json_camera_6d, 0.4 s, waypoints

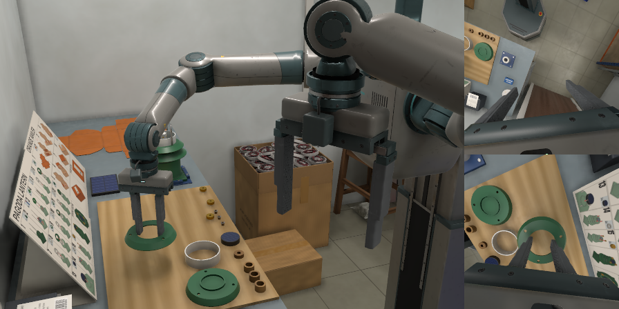R -215 199 1260, 1 93 37, -98 -6 20, 48. L 128 89 657, 2 93 38, 75 24 -62, 128. Base. Camera 770, -2 -93 -38
{"right": {"position": [-0.215, 0.199, 1.260], "rotation": [-0.206, 0.363, -0.909, -0.979, -0.063, 0.196], "gripper": 0.048}, "left": {"position": [0.128, 0.089, 0.657], "rotation": [0.664, -0.291, 0.689, 0.748, 0.240, -0.619], "gripper": 0.128}, "base": [0.000, 0.000, 0.000]}

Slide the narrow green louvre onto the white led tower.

{"right": {"position": [-0.225, 0.116, 1.355], "rotation": [-0.206, 0.369, -0.906, -0.978, -0.056, 0.199], "gripper": 0.054}, "left": {"position": [0.128, 0.089, 0.657], "rotation": [0.664, -0.291, 0.689, 0.748, 0.239, -0.619], "gripper": 0.128}, "base": [0.000, 0.000, 0.000]}
